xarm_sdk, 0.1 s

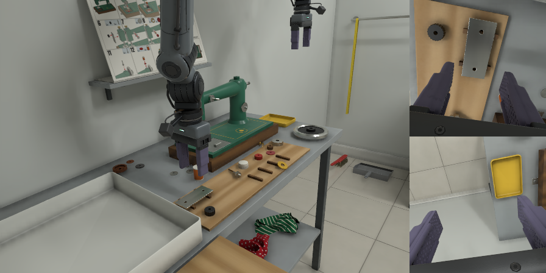R 159 -365 331, 0 0 -100, 0 100 0, 94. L 66 406 107, 1 0 -100, 100 0 1, 58. Base. Camera -430 854 449, 66 -66 -36, -73 -68 -7
right.set_servo_cartesian([158.9, -364.5, 331.1, 179.9, -0.1, -179.9])
right.set_gripper_position(850)
left.set_servo_cartesian([65.7, 405.5, 107.0, 179.4, -0.2, 90.1])
left.set_gripper_position(525)
base.move(0.0, 0.0, 0.0)

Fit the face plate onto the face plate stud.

right.set_servo_cartesian([158.6, -364.7, 331.1, 179.9, -0.1, -179.9])
left.set_servo_cartesian([65.8, 410.6, 80.0, 179.8, 0.1, 91.1])
base.move(-0.1, 0.1, 0.0)
